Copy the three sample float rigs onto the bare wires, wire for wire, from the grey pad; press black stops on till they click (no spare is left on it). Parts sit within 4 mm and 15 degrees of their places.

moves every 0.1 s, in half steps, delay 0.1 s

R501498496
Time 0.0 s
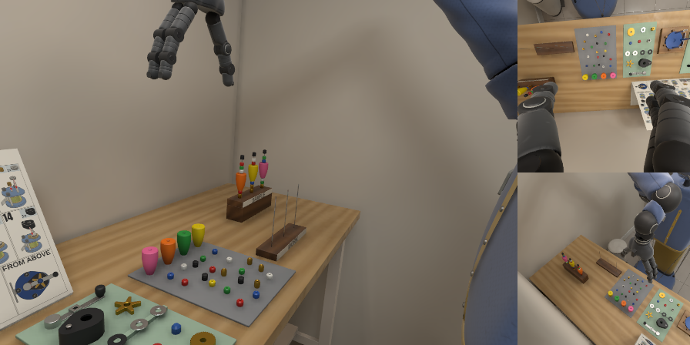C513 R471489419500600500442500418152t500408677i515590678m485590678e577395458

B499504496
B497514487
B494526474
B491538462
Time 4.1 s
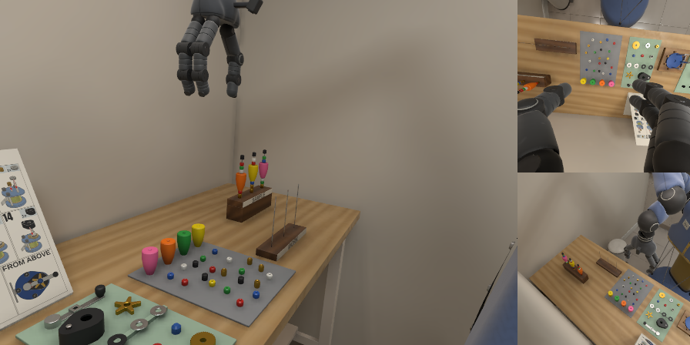C513 R480495416500600500460500408100t500434677i515557678m485557678e593392419

R500518486500464500500t500509500i500488494m500488494
R502520486500464500500t500509500i500488489m500488489
R502520488500464500500t500510500i500487484m500487484
R502520490500464500500t500510499i500489488m500489488
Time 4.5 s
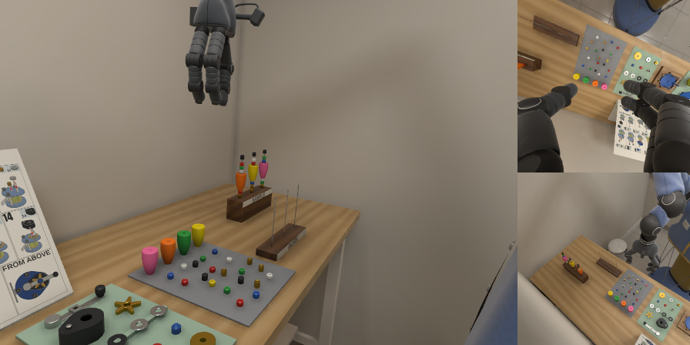C513 R480500414500600501487501401072t500444677i515540669m485540669e592392418

R500522490498464502500t500512491i500490493m500490493e496500497
R500522490498466502500t500512486i500491498m500491498e496500497
R501520492500466500500t500512485i500487500m500487500e494502499
R501522492500464500500t500510490i500489500m500489500e492504499
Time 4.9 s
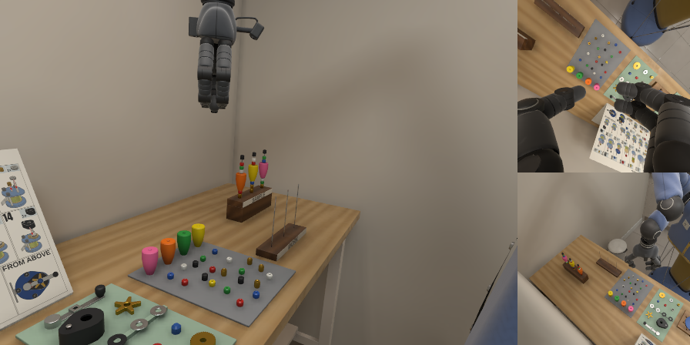C513 R480505412500600500514500401043t500461666i515526660m485526660e592391417

R499522492500464500500t500508496i500495500m500495500
R499522492500464502500t500506499i500497500m500497500
R501520494500466502500t500505500
R501522494500466500500t500506500
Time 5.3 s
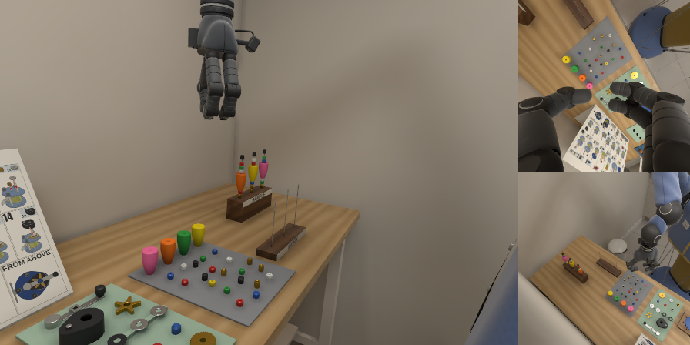C513 R480510411500600500541500409025t500471659i515518660m485518660e591391416

R499522494500464500500t500507500
R499522494500464500500t500507500
R501520496500464500500t500506500
R501520496500464502500t500501499i500498499m500498499e491498493
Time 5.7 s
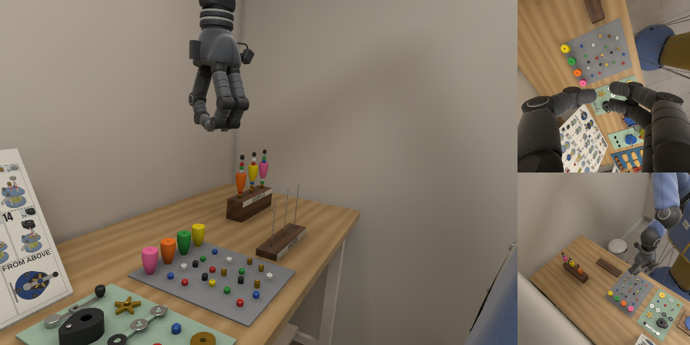C513 R480515411501600500564499423016t500479659i515517660m485517660e589391415

R501522496500464502500t500502500i500500499m500500499
R501522496502466500500t500501500
R499522496502466500500i500501500m500501500
R499520496500472500500
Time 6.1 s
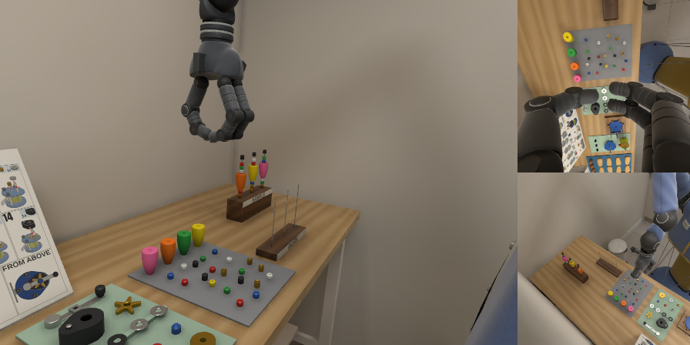C513 R481520411500600500582500443013t500481659i515517659m485517659e588391413

R500518498500480500500
R500510498500490502500
hold
R501498496500500500500
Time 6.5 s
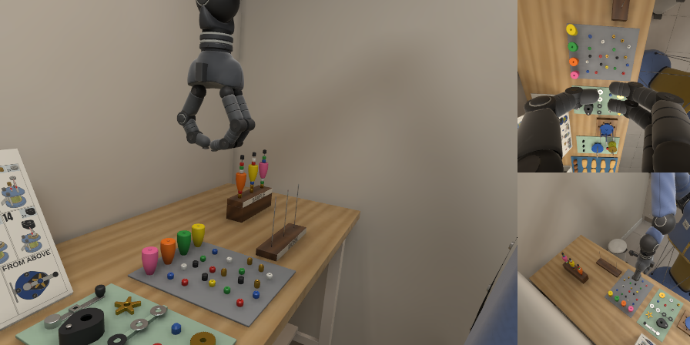C513 R480524411500600500589500454013t500481659i515517660m485517660e587391413

R499498496
R501500496
R515510506500494500500
R532524517500488500500
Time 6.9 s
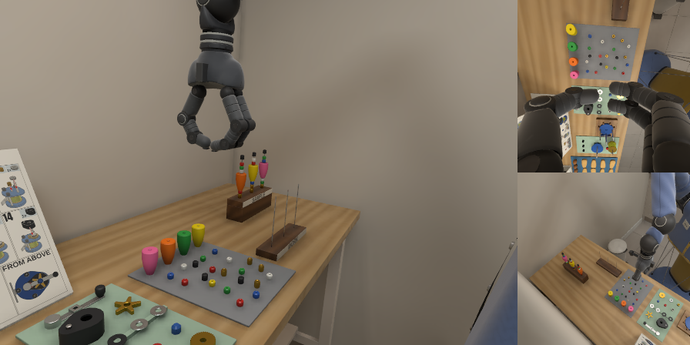C513 R481524411500600500589500454013t500481659i515517660m485517660e587391413

R544544527500486500500e518508525
R554564531500484500500e515514533
R554578531500482500500e513530559
R552582530500482500500e510544577
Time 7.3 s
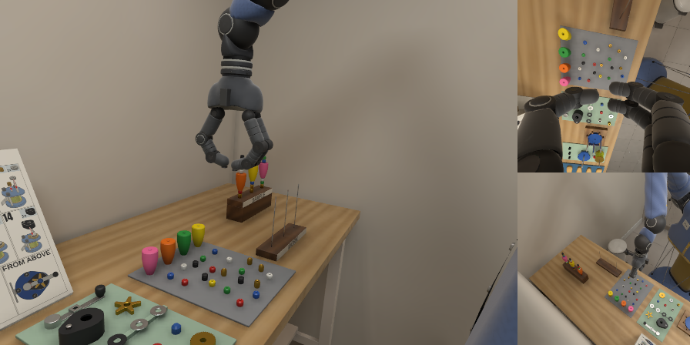C513 R491536417500600500594500465013t500481659i515517660m485517660e590393418

R550586530500480500500e505548572
R547588526502480500500e504558578
R541590521502482500500e500566579
R537594520502482500500e497578585
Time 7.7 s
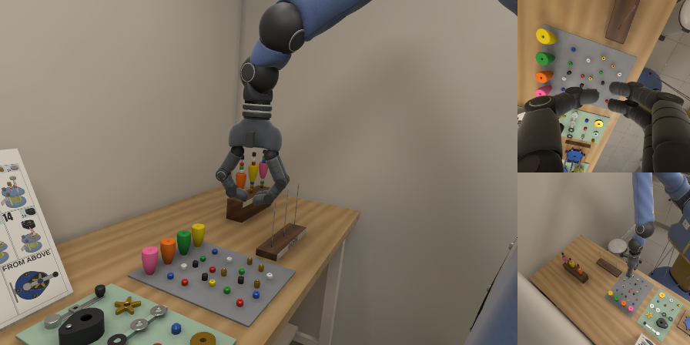C513 R502556424500600500598500479013t500481659i515517660m485517660e593403435

R532596517502482500500e490582577
R526598512500482500500e490592577
R517590507500482500500e482584560
R512580504502482500500e482578550
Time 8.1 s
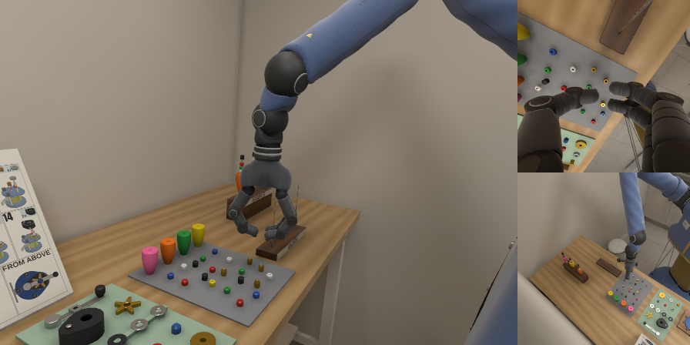C513 R508577428500600499600500493013t500481659i515517660m485517660e592421452

R504558499502486500500e489572545
R503538496502490500500e493552531
R500516498
hold
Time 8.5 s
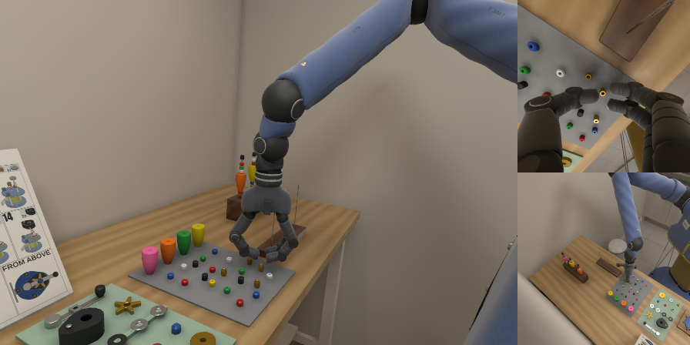C513 R509589429500600500600500503013t500481659i515517660m485517660e589434461

R498498498500500500500
R500498498
R500500498
R498508500
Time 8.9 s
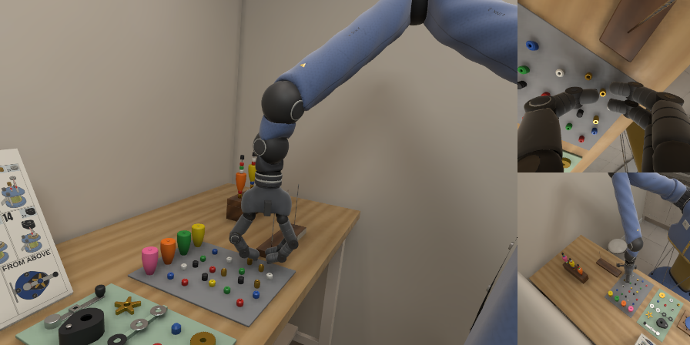C513 R509589429500600500600500503013t500481659i515517660m485517660e589435461

R498518500
R498524498
R500524498
R500518498
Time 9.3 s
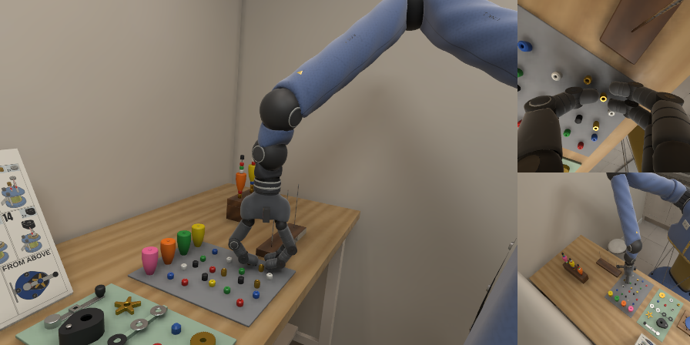C513 R509594429500600500600500503013t500481659i515517660m485517660e587438462

R501510496
R499504496
hold
hold
R501502496i500500501
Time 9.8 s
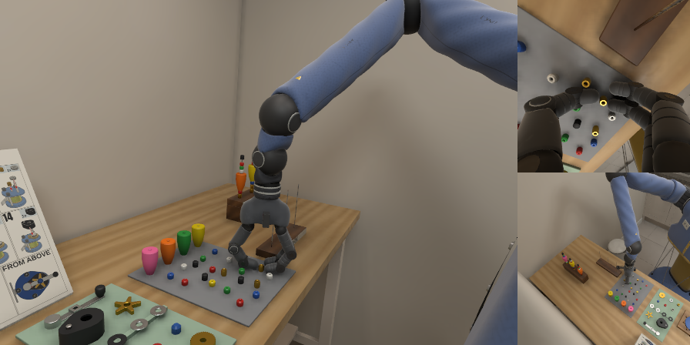C513 R509596429500600500600500503013t500481658i515517660m485517660e586440463

R501504496m500500501
R501506496
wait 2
R501502496t500500501
R501498494
hold
Ri500500501
Rt500499501
Ri500501501
Rt500504500i500496500m500496500
Rt500505500i500495500m500495500
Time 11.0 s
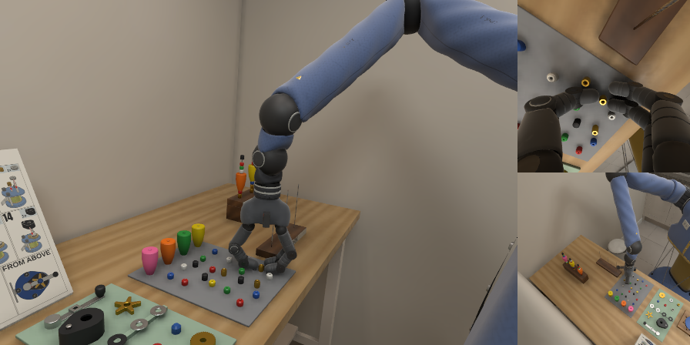C513 R509595429500600500600500503013t500481659i515517660m485517660e586440463

Rt500505500i500495500m500495500
Rt500499500i500495500m500499500
Ri500495500
Rt500500499i500500499
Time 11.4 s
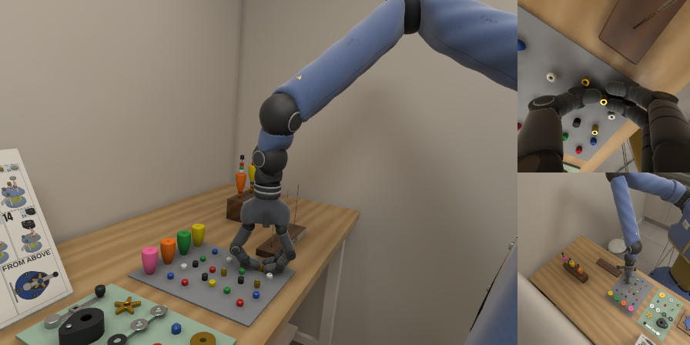C513 R509595429500600500600500503005t500485659i515512660m485514661e586440463

R498498498i500501500m500499500
R498488498
R498476498e505484493
R500456498
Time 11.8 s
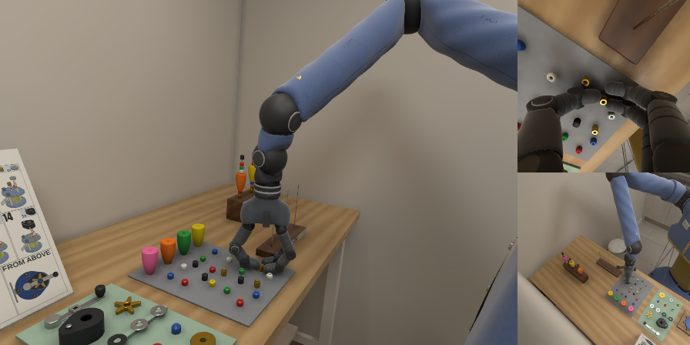C513 R509595429500600500600500503005t500484658i515511660m485514661e586439462

R502436500t500501500
R504416513500510500500
R506406523500520500500e552450490
R509404536500526498500e556450489
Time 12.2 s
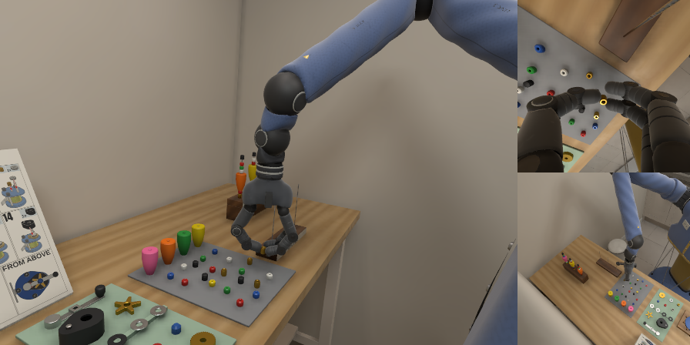C513 R510582430499600500600501500005t500484658i515511660m485514661e593431460

R511406546500530498500e560458491
R516412555500532498500e563468496
R519416562500534498500m500498499e561472498
R517430561500534500500e553480500
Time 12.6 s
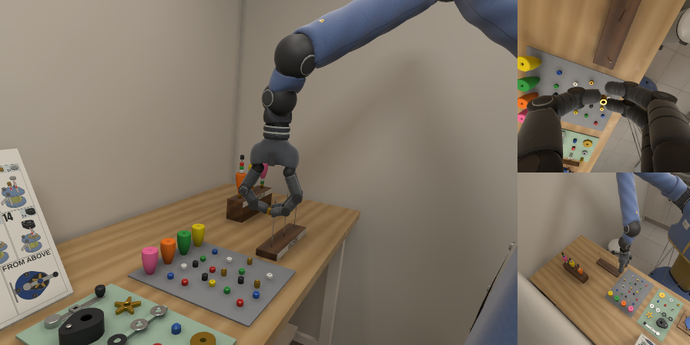C513 R513562440500600500598501478005t500484658i515511660m485514661e607421458

R516444555500532500500
R510472540500526498500
R505494521502518498500
R501502506
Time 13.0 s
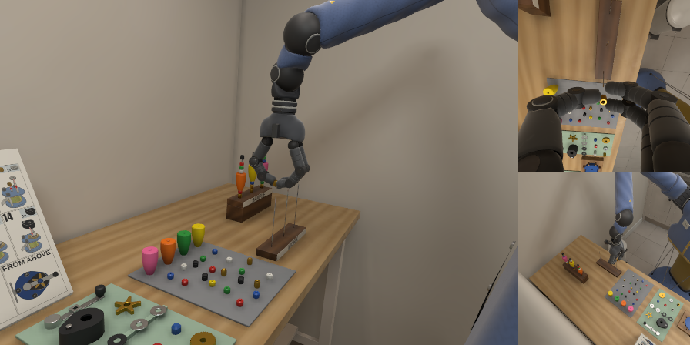C513 R516550452499600499590500456005t500484658i515511660m485513660e617418458

R500500500
hold
hold
hold
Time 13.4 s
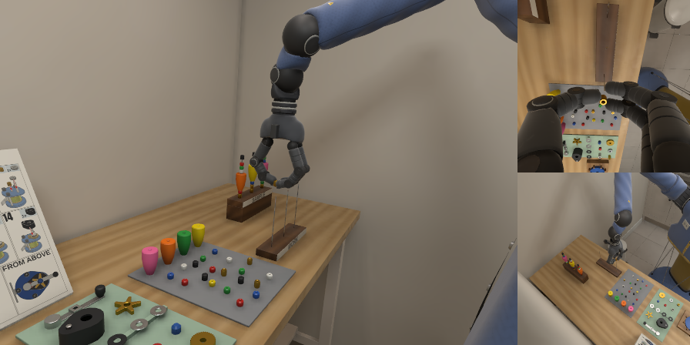C513 R516551454500600500588501453005t500484658i515511660m485513660e617418458

R501498496500502500500
R501506496
R503524494
R503532492
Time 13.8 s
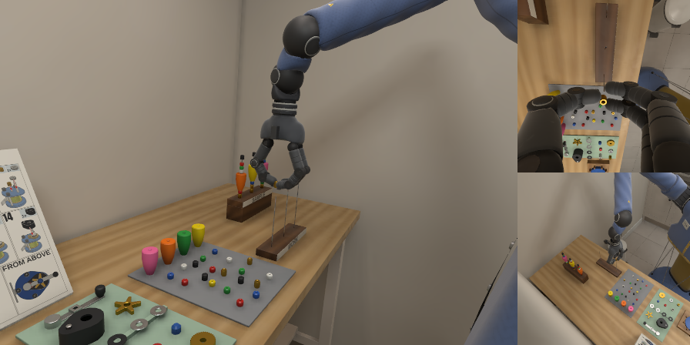C513 R517552454500600500588501452005t500484658i515511660m485513660e617418459

R501526494
R501520496
R501520496
R501534496e486520510
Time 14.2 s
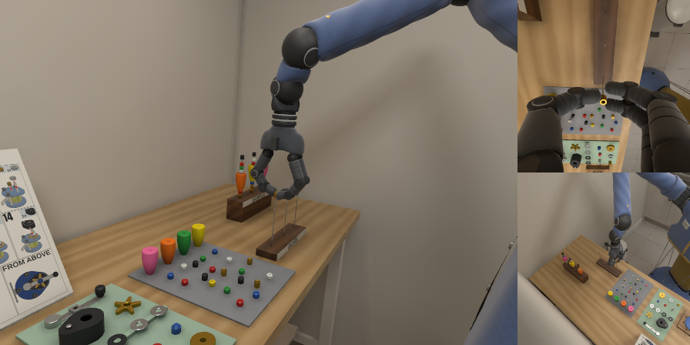C513 R517559453500600500588500452005t500484658i515511660m485513660e615422461

R499554496e477530515
R499570496e477548529
R500578498e484580548
R501570496e489578545
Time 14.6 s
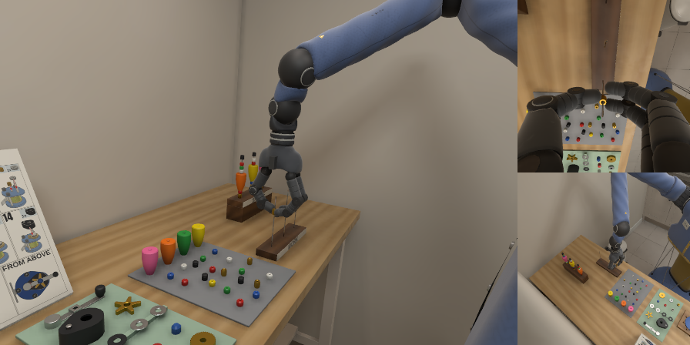C513 R517572453500600500588500452005t500484659i515511660m485513660e611428465

R501550496
R501524496
R501508496
hold
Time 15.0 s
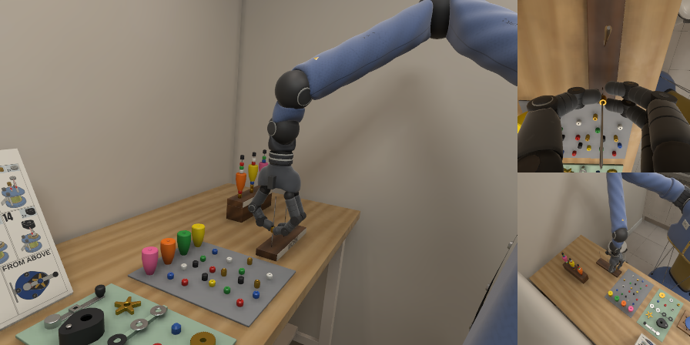C513 R517582453500600500588500452005t500484659i515511660m485513660e609439471

hold
hold
hold
R499496494
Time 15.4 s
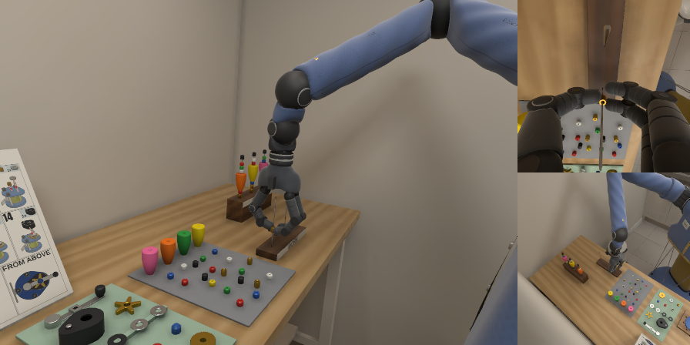C513 R517582453500600500588500452005t500484659i515511660m485513660e609439471

hold
hold
R499496496
hold
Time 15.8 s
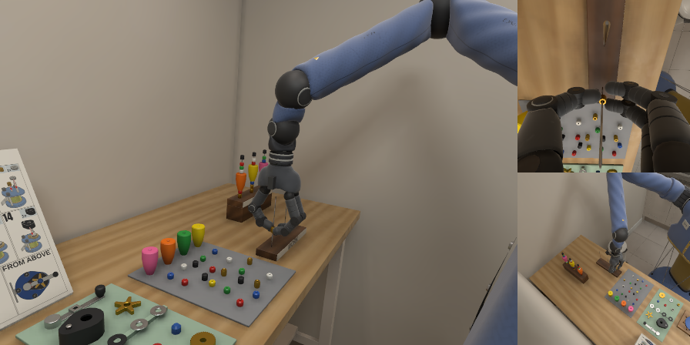C513 R517581453500600500588500452005t500484659i515511660m485513660e609439471

hold
hold
Rt500500499m500499500
Rt500498500i500502500m500502500
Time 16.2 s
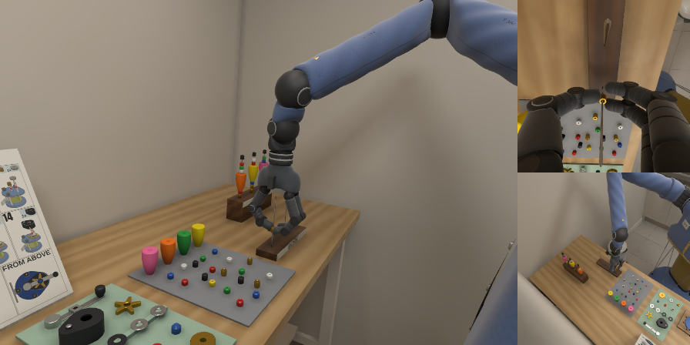C513 R517581453500600500588500452005t500484659i515511660m485513660e609439471

Rt500497500i500503500m500503500
Rt500496500i500505500m500505500
hold
Rt500499500i500504500
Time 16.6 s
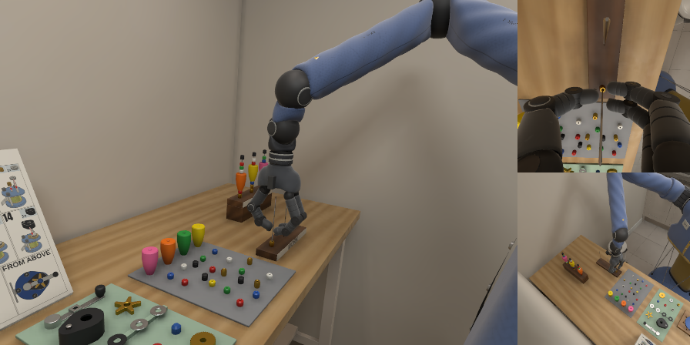C513 R517581453500600500588501452013t500480659i515515660m485516660e609439471

Rt500501500
R500488498
R500470498
R499448496
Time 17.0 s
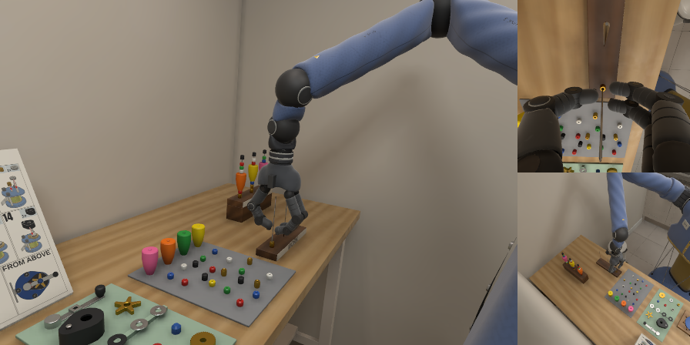C513 R517580453500600500588501452014t500480659i515518660m485518660e609439471

R499430496
R499414496e522454477
R498400498e525446472
R493410481e513454472
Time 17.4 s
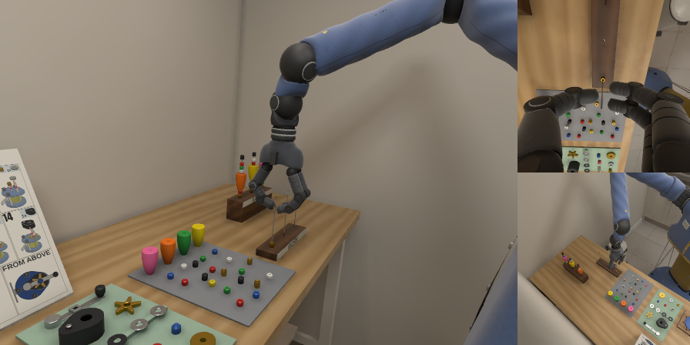C513 R517564453499600501588501452014t500481659i515518660m485518660e614431467

R483440451
R476478423
R470506406
R469522402e437508488
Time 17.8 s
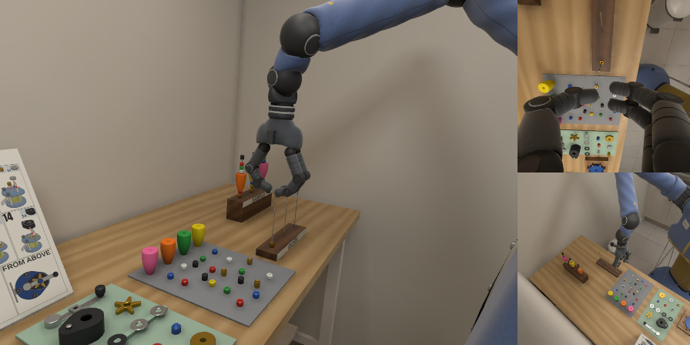C513 R513554441499600501588501452014t500481659i515518660m485518660e613423461

R469530402e433512487
R469534402e431520489
R473540405e429526489
R472542408e427528488
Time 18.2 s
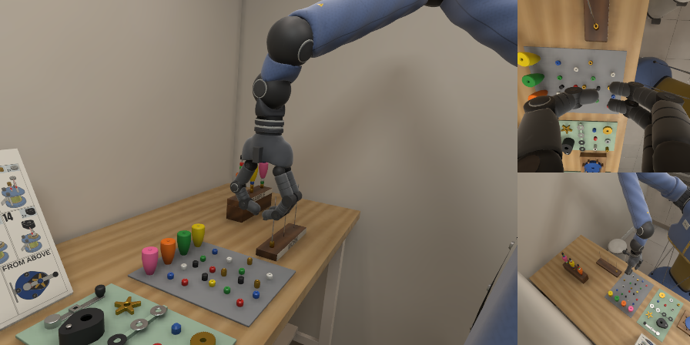C513 R507561420500600501588500452014t500481659i515518660m485518660e598425458

R472548408e423534488
R473556413e421540486
R475562417e421546486
R479566430e429550489
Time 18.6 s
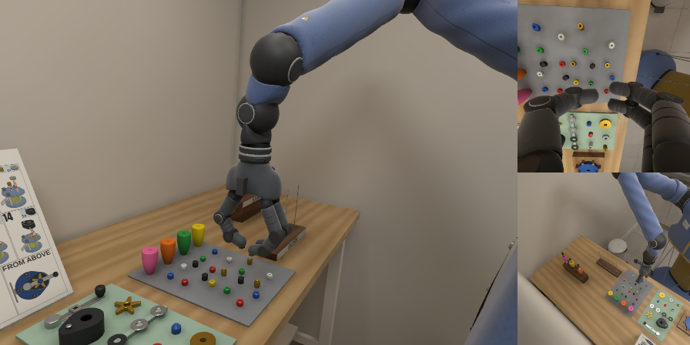C513 R501573401500600501588500452014t500481659i515518660m485518660e580431454

R484568447e440552495
R491560468e456548499
R496544485e473536504
R499526494
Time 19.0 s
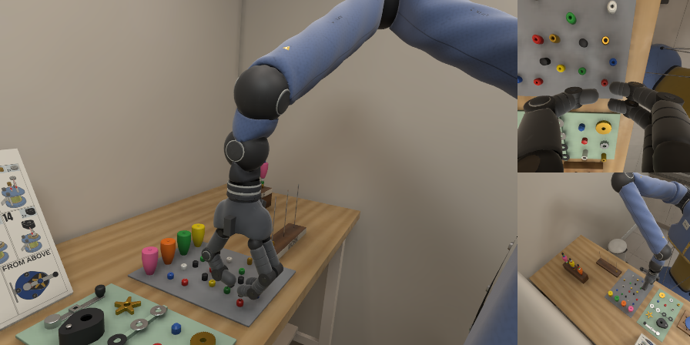C513 R497587392500600500588500452014t500481659i515518660m485518660e566441451

hold
hold
hold
R502508498
